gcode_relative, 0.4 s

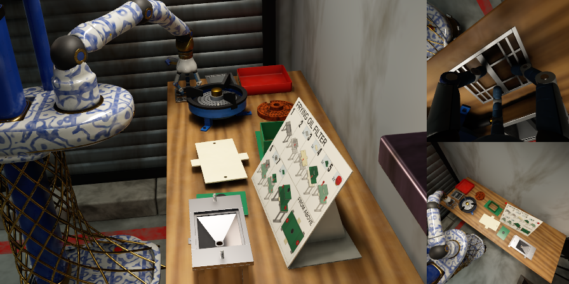R 412 502 20, -1 0 -100, 87 49 -1, 47, tips 0 -31 146, 31 17 146, -25 14 147. Base. Camera 432 -1622 939, 3 87 -49, 100 -7 -6

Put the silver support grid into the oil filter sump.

G91 G1 X0.1 Y0.3 Z2.7 A0.0 B0.0 C0.0 S32.7
M100 (thumb) 0.0 4.5 -2.0
M100 (index) -4.9 -2.8 -3.2
M100 (middle) 4.1 -2.9 -4.0
